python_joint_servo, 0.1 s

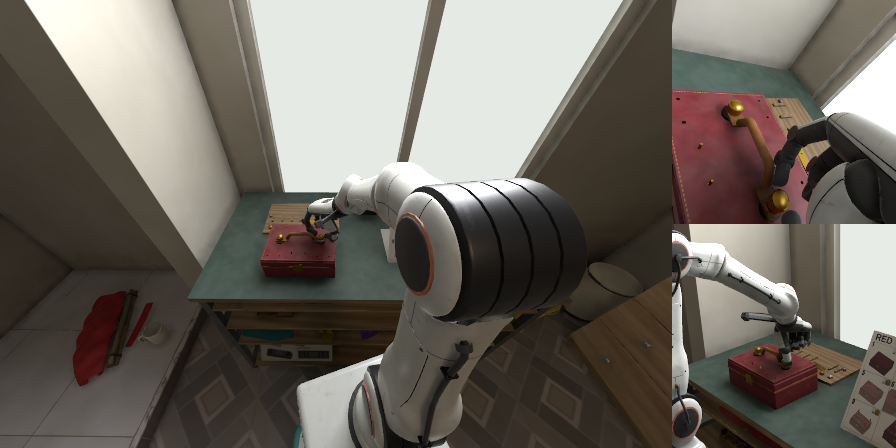R joints 9 1 124 35 32 -72, 583 9 123, 3 2 -100, 94 35 3, 7, tips 11 46 154, 38 85 157, 9 63 99, -14 59 88, -31 58 80. Torso joints 496. Base. Camera 21 131 709, 70 -22 -67, -30 -95 0
arm.servo_j([0.159, 0.009, 2.163, 0.619, 0.557, -1.252])
arm.gripper.move(0.007)
arm.move_thumb(0.011, 0.046, 0.154)
arm.move_index(0.038, 0.085, 0.157)
arm.move_middle(0.009, 0.063, 0.099)
arm.move_ring(-0.014, 0.059, 0.088)
arm.move_little(-0.031, 0.058, 0.080)
torso.move(0.496)
base.move(0.000, 0.000, 0.000)

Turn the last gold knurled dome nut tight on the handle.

arm.servo_j([0.159, 0.009, 2.163, 0.619, 0.557, -1.251])
arm.gripper.move(0.000)
arm.move_thumb(0.010, 0.053, 0.154)
arm.move_index(0.038, 0.078, 0.156)
arm.move_middle(0.009, 0.063, 0.098)
arm.move_little(-0.030, 0.058, 0.079)
